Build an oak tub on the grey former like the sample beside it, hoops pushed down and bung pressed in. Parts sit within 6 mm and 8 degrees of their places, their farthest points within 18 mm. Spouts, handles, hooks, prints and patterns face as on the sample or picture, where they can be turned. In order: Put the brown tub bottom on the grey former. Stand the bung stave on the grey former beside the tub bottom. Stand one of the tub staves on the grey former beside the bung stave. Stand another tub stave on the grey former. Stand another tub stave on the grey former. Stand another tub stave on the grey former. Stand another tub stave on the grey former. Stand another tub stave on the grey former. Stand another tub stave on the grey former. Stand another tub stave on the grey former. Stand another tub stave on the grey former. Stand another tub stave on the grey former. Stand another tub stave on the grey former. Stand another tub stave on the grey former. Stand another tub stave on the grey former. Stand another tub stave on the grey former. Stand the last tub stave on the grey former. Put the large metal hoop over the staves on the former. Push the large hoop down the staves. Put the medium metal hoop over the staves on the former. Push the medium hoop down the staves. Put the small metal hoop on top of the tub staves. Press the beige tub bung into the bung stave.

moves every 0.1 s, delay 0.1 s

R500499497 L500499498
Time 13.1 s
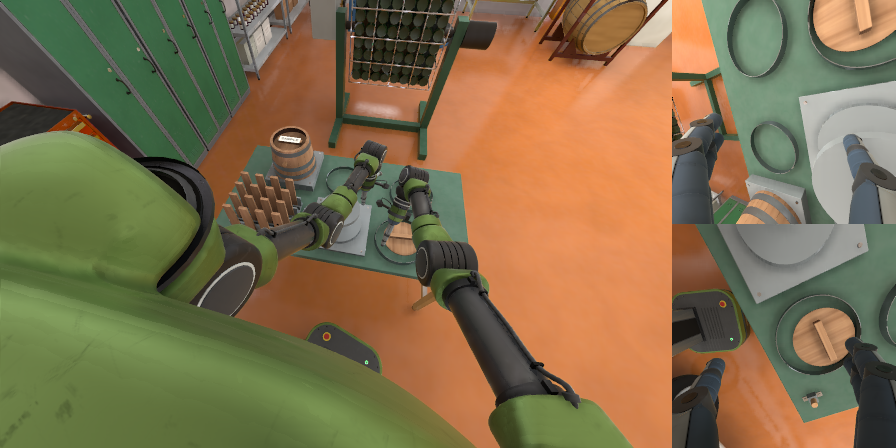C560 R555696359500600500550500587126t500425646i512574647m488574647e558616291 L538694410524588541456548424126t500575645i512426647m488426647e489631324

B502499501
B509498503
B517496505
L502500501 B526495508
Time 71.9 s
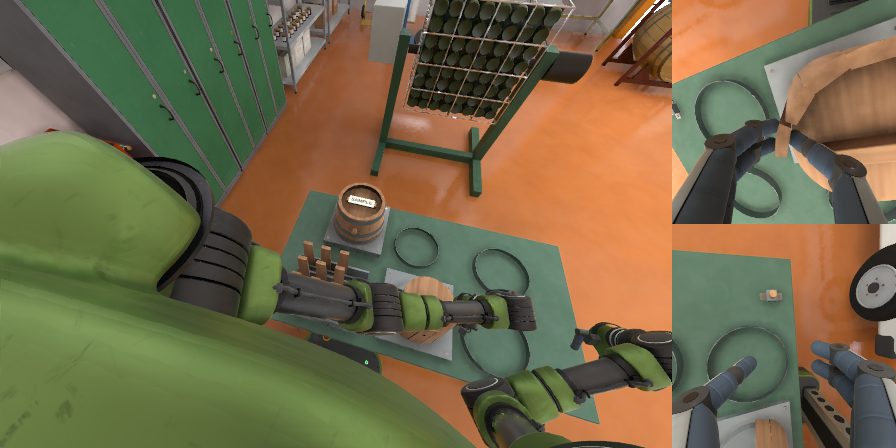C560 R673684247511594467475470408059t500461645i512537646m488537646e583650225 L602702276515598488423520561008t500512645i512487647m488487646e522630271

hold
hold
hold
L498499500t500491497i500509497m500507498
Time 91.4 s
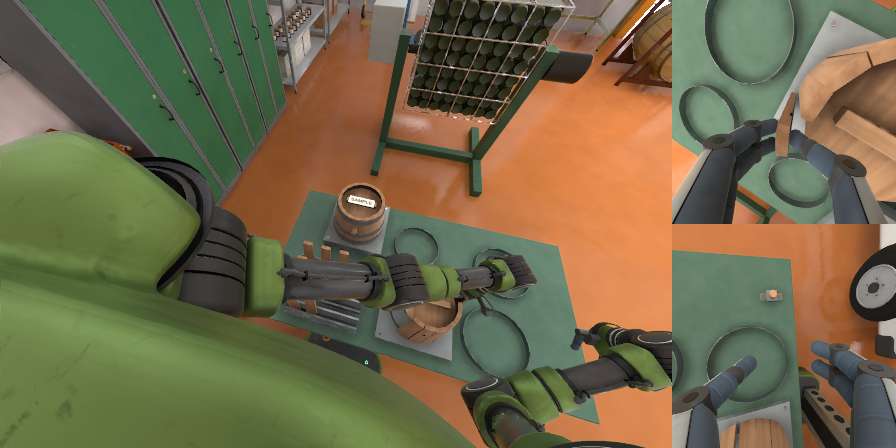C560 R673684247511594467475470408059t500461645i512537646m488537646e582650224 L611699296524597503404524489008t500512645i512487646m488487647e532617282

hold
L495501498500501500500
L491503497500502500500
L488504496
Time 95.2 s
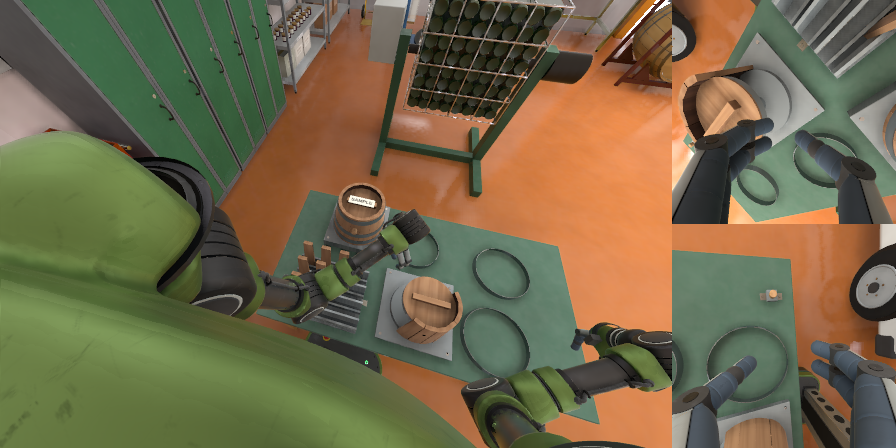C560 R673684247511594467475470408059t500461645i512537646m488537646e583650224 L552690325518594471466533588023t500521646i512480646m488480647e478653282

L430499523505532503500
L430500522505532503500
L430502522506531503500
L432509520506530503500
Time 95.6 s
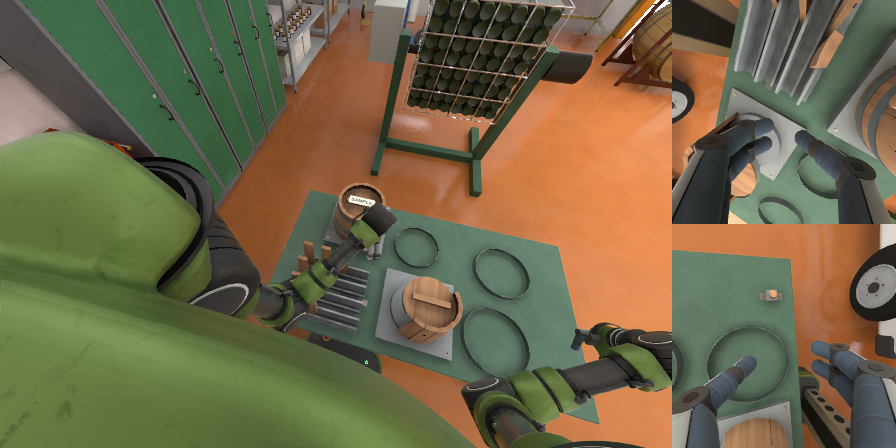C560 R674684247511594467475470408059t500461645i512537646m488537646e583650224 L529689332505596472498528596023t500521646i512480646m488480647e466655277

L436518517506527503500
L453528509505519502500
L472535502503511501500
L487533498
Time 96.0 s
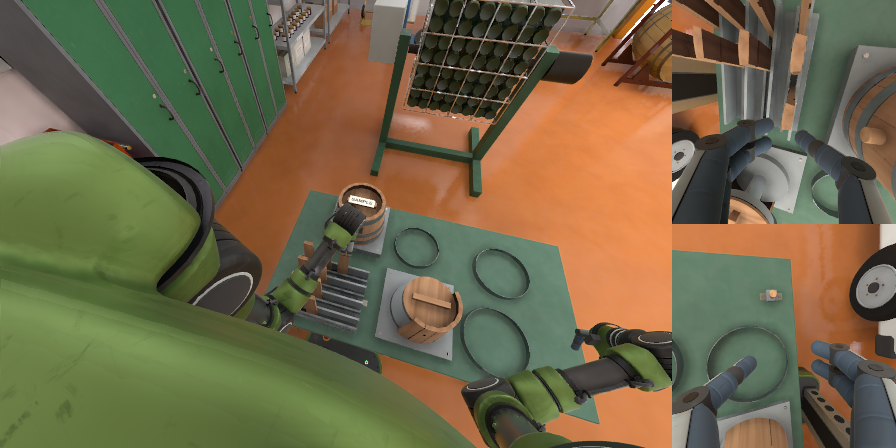C560 R674684247511594467475470408059t500461645i512537646m488537646e584650225 L509697338495597478525523594023t500521646i512480646m488480647e455655267

L495526497
L497515498
hold
hold
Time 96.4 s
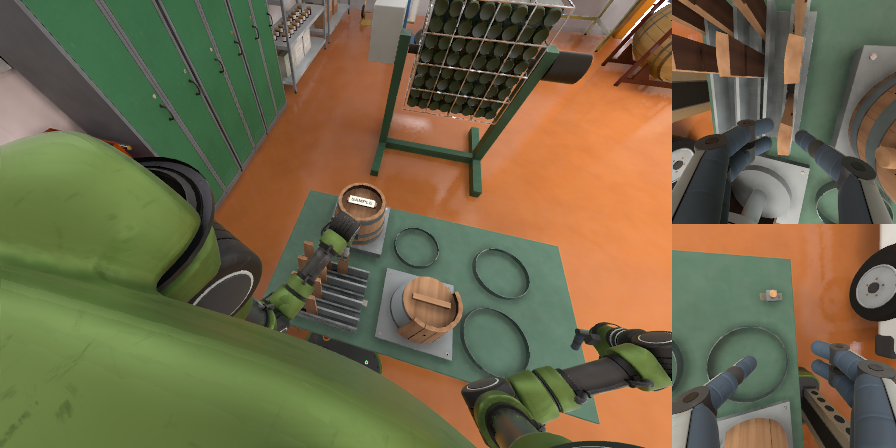C560 R674684247511594467475470408059t500461645i512537646m488537646e583650225 L508704337494597478527522594023t500521646i512480646m488480647e454655265

L499500499
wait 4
L500500500
hold
hold
L500500499
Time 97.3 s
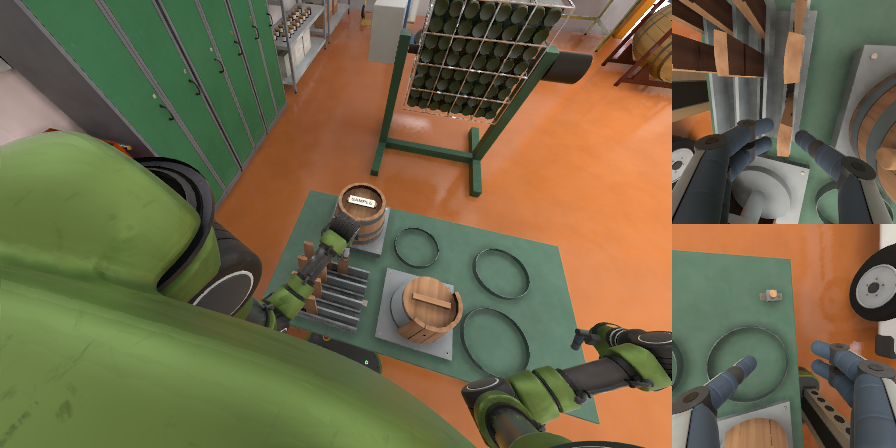C560 R674684247511594467475470408059t500461645i512537646m488537646e583650225 L508704337494598479527522594023t500521646i512480646m488480647e454655265

hold
hold
hold
Lt500495500i500505500m500506500
L499500500
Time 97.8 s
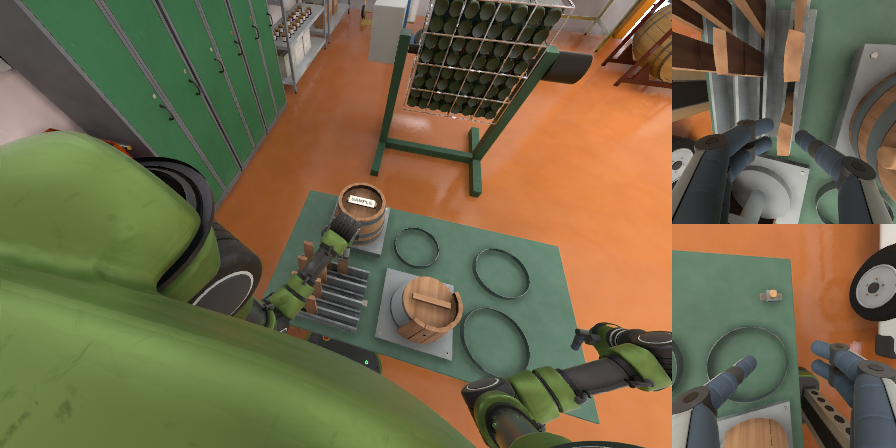C560 R674684247511594467475470408059t500461645i512537646m488537646e583650225 L508704337494598479527522594023t500520646i512481646m488480647e454655265

Lt500495500i500505500m500506500
Lt500495500i500505500m500506499
Lt500495500i500505500
Lt500497499i500501500m500503499
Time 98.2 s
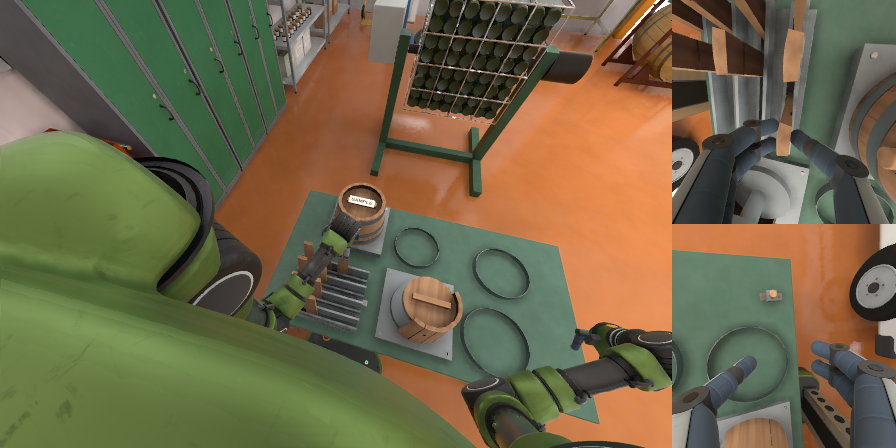C560 R674684247511594467475470408059t500461645i512537646m488537646e583650225 L508705337494598479527522594011t500514646i512487647m488487647e454655265

L499499499t500493497i500504498m500506498
L499497499t500489494i500508496m500510496
L501490500t500488494i500509496
L505482500t500488495i500510496m500511496
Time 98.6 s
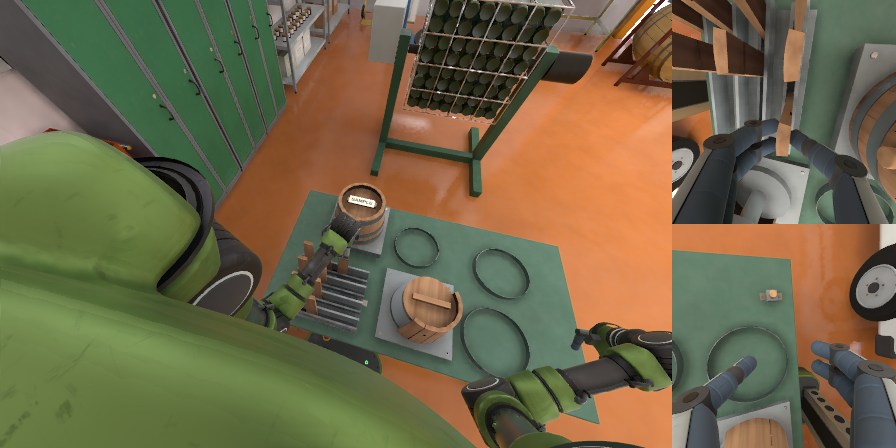C560 R674684247511594467475470408059t500461645i512537646m488537646e583650224 L508704337494598479527522594009t500513645i512487646m488488647e454655265

L513468501
L522458500499499500500
L538456500499492500500
L553462500498483500500
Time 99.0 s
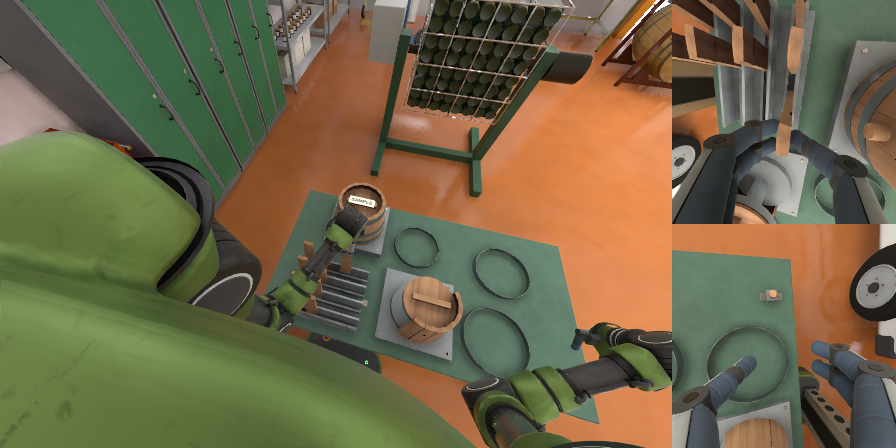C560 R674684247511594467475470408059t500461645i512537646m488537646e584650225 L515692337495597478525522594008t500513645i512487646m488488647e458656270

L560475500498474499500
L562487501498468499500
L560497501498464499500
L558502501499463499500
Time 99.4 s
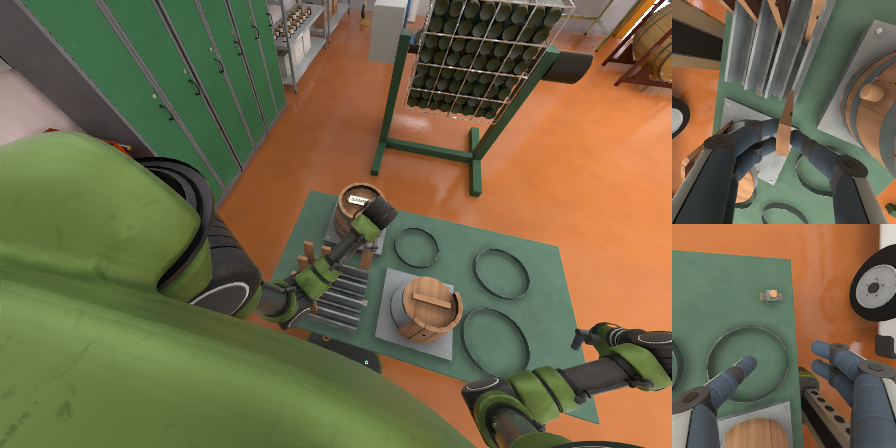C560 R673684247511594467475470408059t500461645i512537646m488537646e583650224 L533686337502597476498524597008t500513645i512487646m488488647e468655279

L556505501499463498500
L555507500500463498500
L555508499500463498500
L556508498500463499500
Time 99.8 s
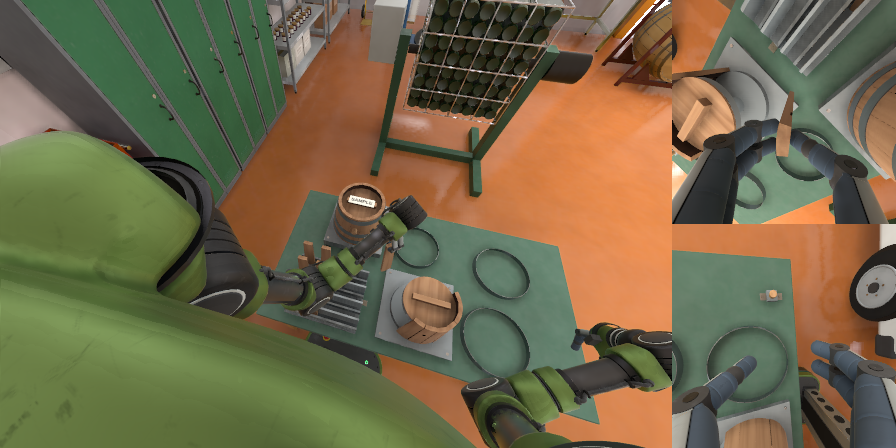C560 R673684247511594467475470408059t500461645i512537646m488537646e583650224 L552688338513597478459526588008t500513645i512487646m488488647e481651287

L555507497500464499500
L555507496501465499500
L553506494501466499500
L553506492501466499500
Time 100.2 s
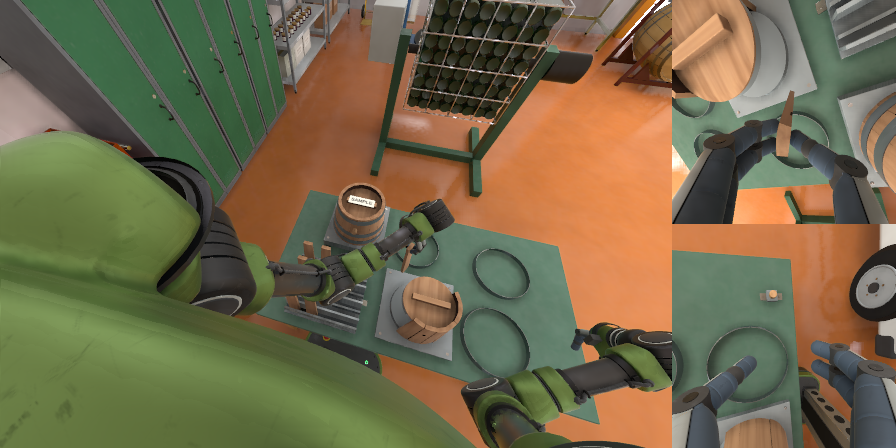C560 R673684247511594467475470408059t500461645i512537646m488537646e583650224 L574692337522597486425526561008t500513645i512487646m488488647e499643292

L552506489500467500500
L551506485499468500500
L548504479499468500500
L544501475498468500500
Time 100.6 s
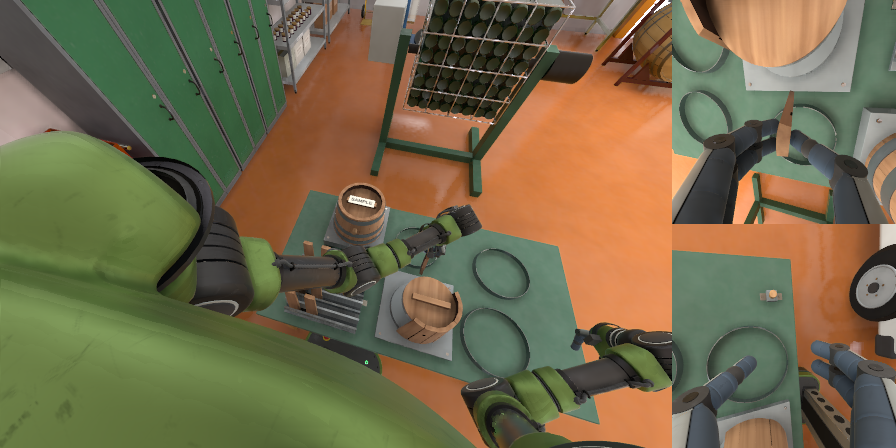C560 R673684247511594467475470408059t500461645i512537646m488537646e583650224 L589694333525597494409526533008t500513645i512487646m488488647e510635295

L539497470498468500500
L534494467498468501500
L529491465498467501500
L526490463498466501500
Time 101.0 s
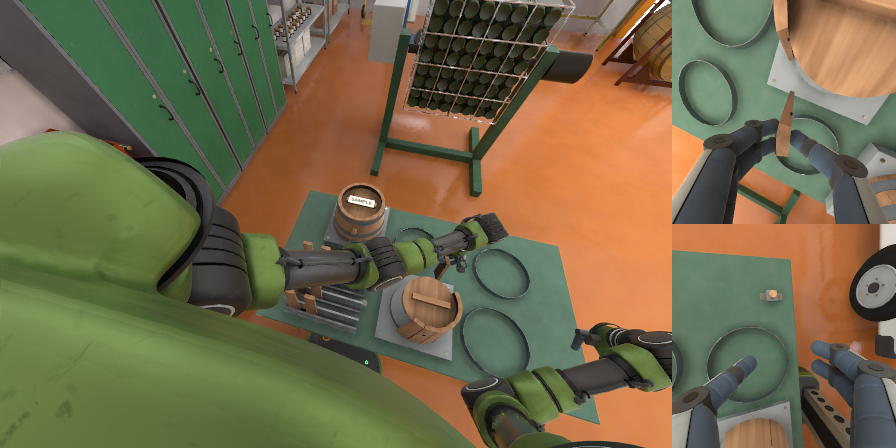C560 R673684247511594467475470408059t500461645i512537646m488537646e582650224 L604693322525597502403525493008t500513645i512487646m488488647e526621294

L521492461499467501500
L515498460499468502500
L504509464499475503500
L495519472499483503500
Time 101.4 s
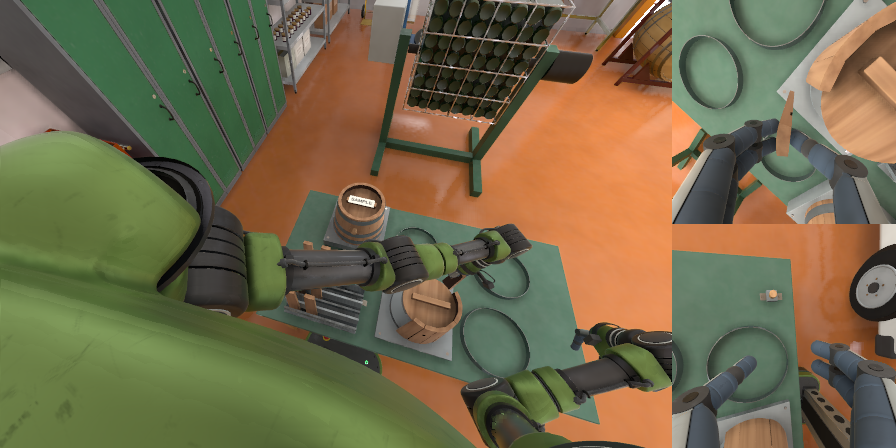C560 R673684247511594467475470408059t500461645i512537646m488537646e582650224 L610693310520597510411523459008t500513645i512487646m488488647e533614290

L490522482
L490519491
L493511496
hold
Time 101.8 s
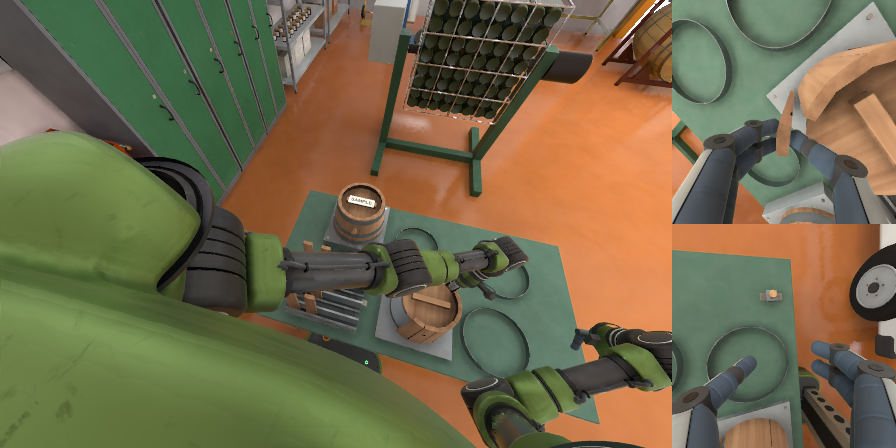C560 R673684247511594467475470408059t500461645i512537646m488537646e582650224 L608700306518598510414521453008t500513645i512487646m488488647e533614289

hold
hold
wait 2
L497498500
L496498500
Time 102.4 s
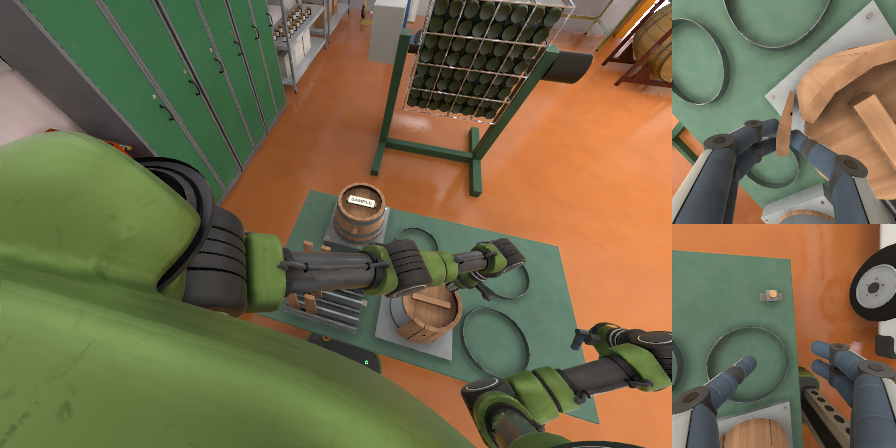C560 R673684247511594467475470408059t500461645i512537646m488537646e582650224 L608700306518598510414521453008t500513645i512487646m488488647e533614289

hold
hold
hold
L498498499
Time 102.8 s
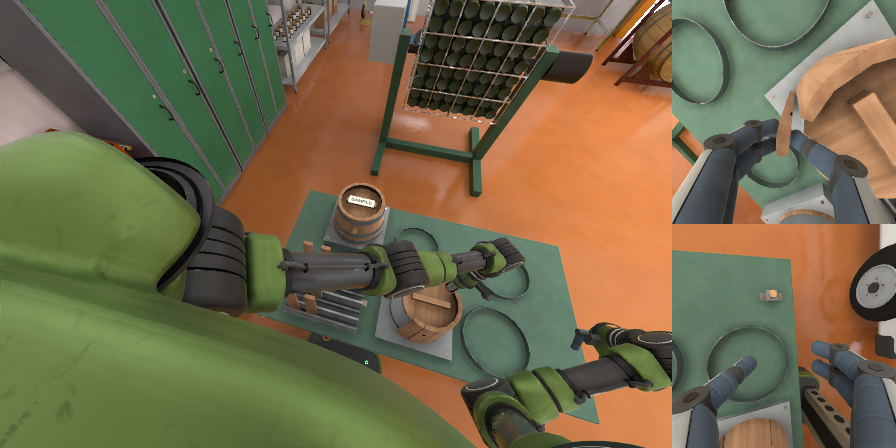C560 R673684247511594467475470408059t500461645i512537646m488537646e582650224 L608700306518598510414521453008t500513645i512487646m488488647e532615289

hold
L497498499
L495499497
L492501494501500500500
L490502493
L490502493
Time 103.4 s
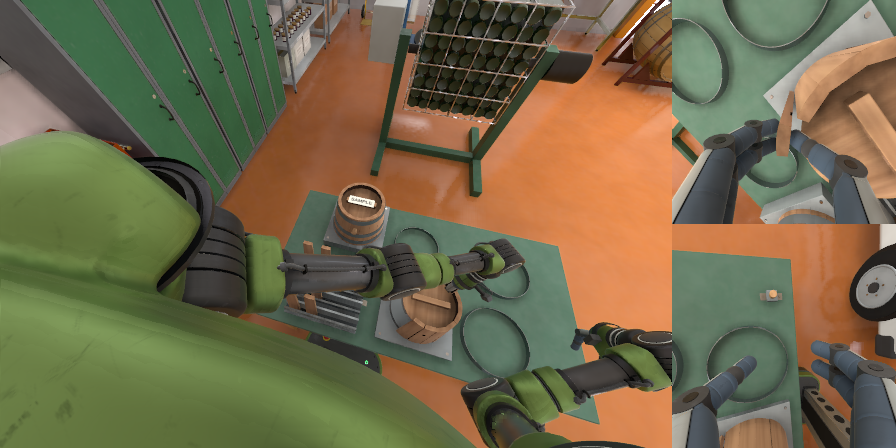C560 R673684247511594467475470408059t500461645i512537646m488537646e582650224 L607700305518598511414521453008t500513645i512487646m488488647e531617288

L492502495
L495503496
L496504497
L496504498501500499500
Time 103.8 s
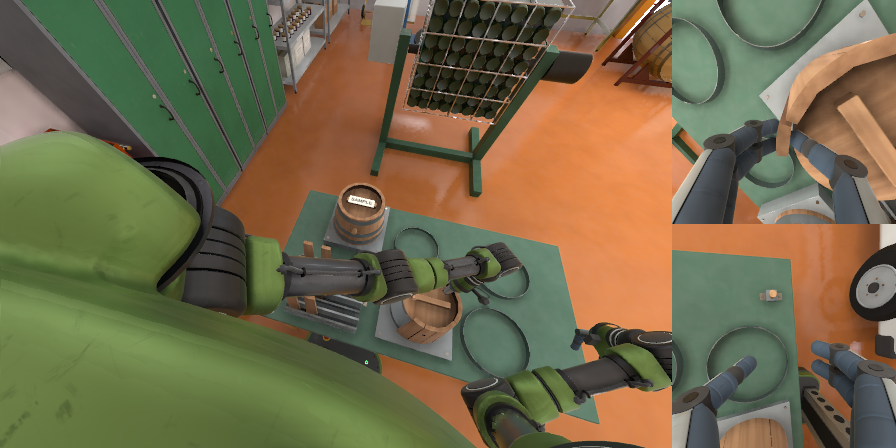C560 R673684247511594467475470408059t500461645i512537646m488537646e583650224 L605701303518598511414521453008t500513645i512487646m488488647e528621286

L496503498
L497501499
hold
hold
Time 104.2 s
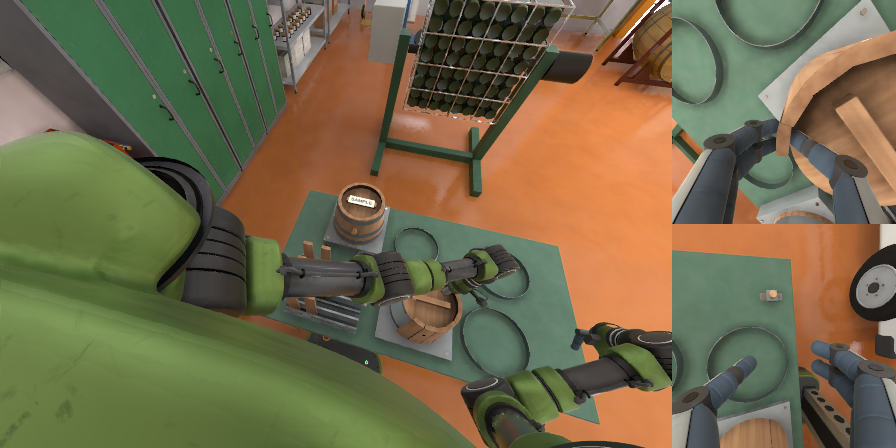C560 R673684247511594467475470408059t500461645i512537646m488537646e582650224 L604703303519598512414522453008t500513645i512487646m488488647e527623286

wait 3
L499499500
hold
hold
Lm500511495
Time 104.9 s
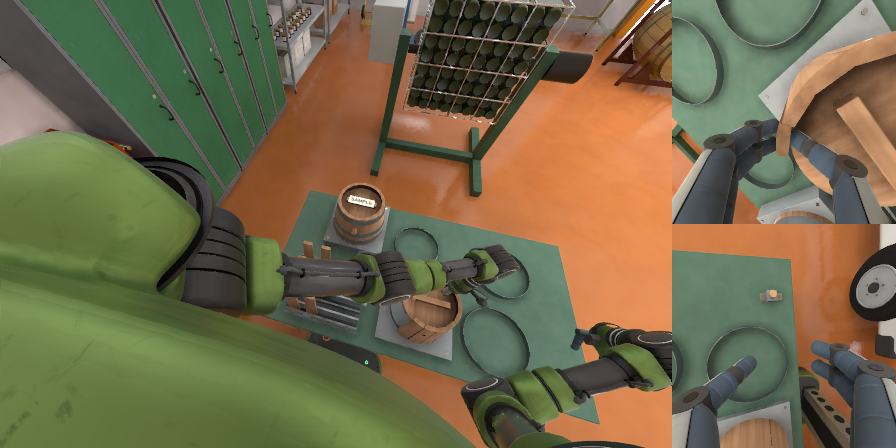C560 R673684247511594467475470408059t500461645i512537646m488537646e582650224 L605703303519598512414522453008t500513645i512487646m488488647e527622286

hold
hold
Lt500494498i500505498m500506498
L498498499t500499500i500501500m500500501
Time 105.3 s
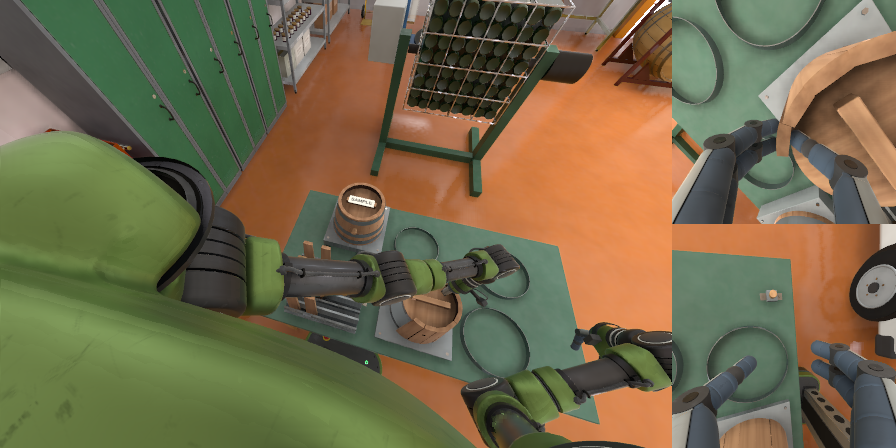C560 R673684247511594467475470408059t500461645i512537646m488537646e582650224 L605703303519598512414522453008t500513645i512487646m488488646e527622286

L497497499t500501500i500498500m500498500
L498496499t500503500i500497500m500497500
L500490500500499499500t500504499i500496499m500496499
L503482501501498497500t500505500i500495500m500494500
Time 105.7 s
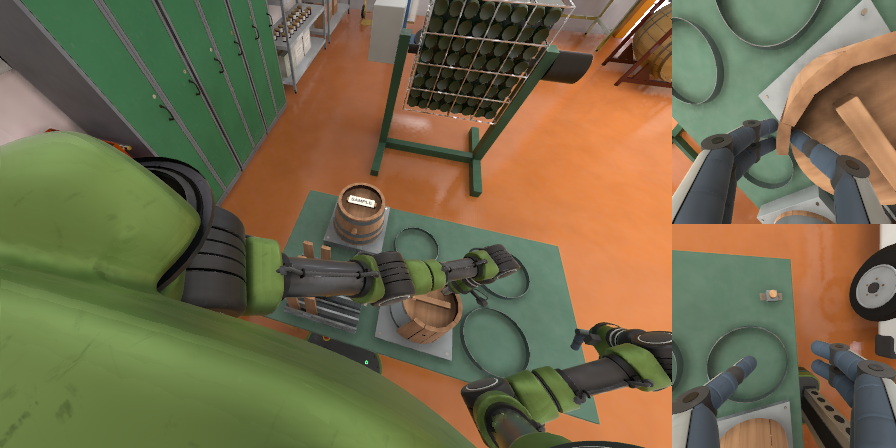C560 R673684247511594467475470408059t500461645i512537646m488537646e582650224 L604702303519598512414522453014t500516645i512485646m488485647e527623286

L506472507502492492500t500504500m500495500
L506465513503483487500
L490470522503471486500
L470481528502461488500t500501500
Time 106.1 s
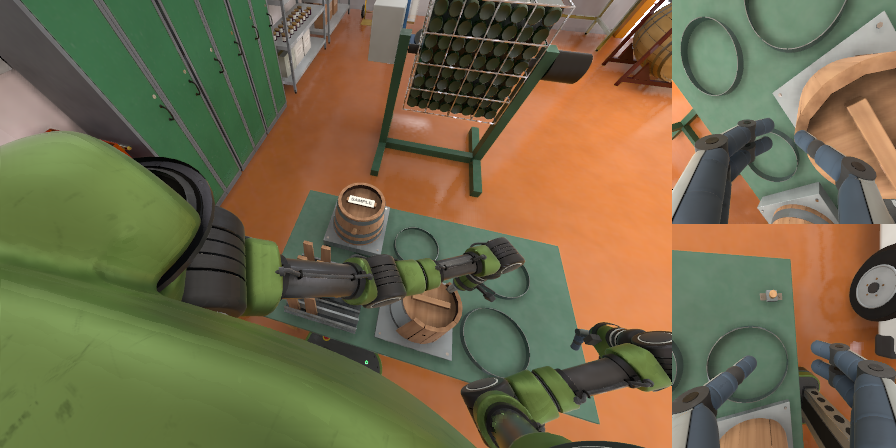C560 R673685247511594467475470408059t500461645i512537646m488537646e582650225 L607693306526595517423531444023t500520645i512481646m488480647e523627286

L448492531501455493500
L435497533500451496500
L426500533499449498500
L422501533498448499500
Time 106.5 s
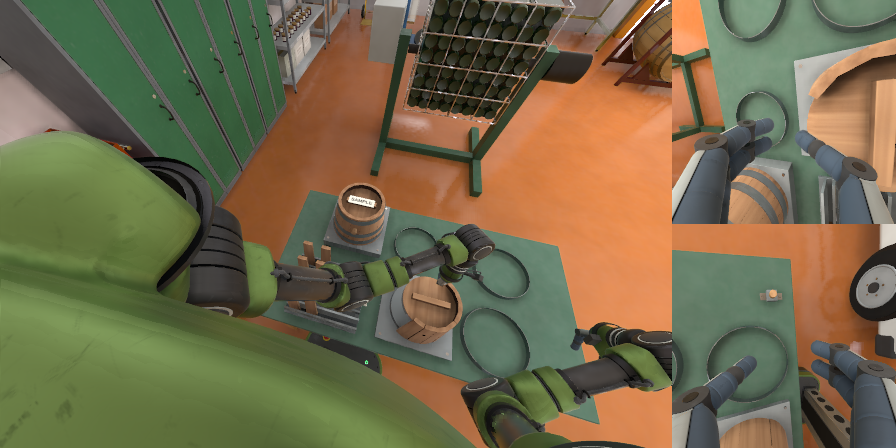C560 R673684247511594467475470408059t500461645i512537646m488537646e583650224 L591690317522593531462537415024t500521645i512481646m488480647e507640286

L420501532497446500500
L420501532496445500500
L419501532496444500500
L419501532497444499500
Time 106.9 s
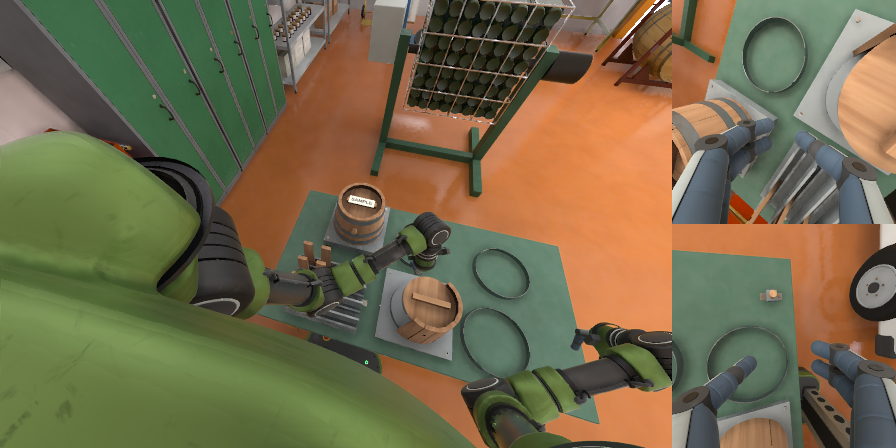C560 R673684247511594467475470408059t500461645i512537646m488537646e583650224 L565691328502594535519534408024t500521645i512481646m488480647e488649285

L419500532497443499500
L419499532497442499500
L418499532497441499500
L418499531497440499500
